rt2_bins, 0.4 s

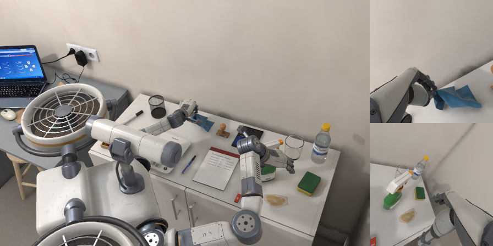R 531 9 232, 0 0 -100, 100 0 0, 96, tips 15 -12 123, 21 106 124, 4 106 125, -13 107 122, -28 104 102. L 397 565 84, 28 39 -88, -53 -70 -48, 0, tips 16 -46 122, 23 -56 126, 6 -47 122, -10 -43 56, -22 -42 51. Camera 95 -703 1303, 14 70 -70, 95 -29 -10

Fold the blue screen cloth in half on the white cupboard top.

0 128 128 128 128 128 128 0 128 128 128 128 128 128 128 128 128 128 128 128 128 128 128 110 111 115 137 122 151 255 128 128 128 128 128 128 128 128 128 128 128 128 128 128 128
